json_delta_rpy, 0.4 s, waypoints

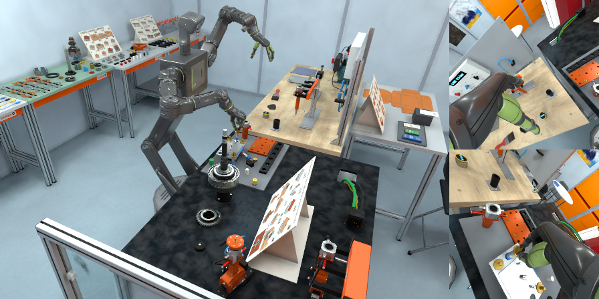R 419 -157 997, -2 -1 -100, 85 53 -2, 0, tips 15 37 124, 16 57 126, 7 45 62, -10 43 55, -22 42 51. L 408 214 1281, 0 0 -100, -100 0 0, 96, tips 15 12 123, 21 -106 124, 4 -106 125, -13 -107 122, -28 -104 102. Base. Camera 938 -1598 1834, -32 78 -54, 92 40 3

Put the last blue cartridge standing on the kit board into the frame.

{"right": {"position": {"x": -0.9, "y": -1.4, "z": -2.9}, "rotation": {"roll": 1.3, "pitch": -2.3, "yaw": 0.0}, "grip": 0.01, "thumb": {"thumb_x": 1.9, "thumb_y": 13.8, "thumb_z": -4.9}, "index": {"index_x": 2.4, "index_y": -13.6, "index_z": -5.3}, "middle": {"middle_x": -0.1, "middle_y": -0.6, "middle_z": 0.6}, "ring": {"ring_x": -0.1, "ring_y": 0.3, "ring_z": -0.3}, "little": {"little_x": 0.4, "little_y": 0.0, "little_z": 0.0}}, "left": {"position": {"x": 0.0, "y": 0.1, "z": 0.0}}}
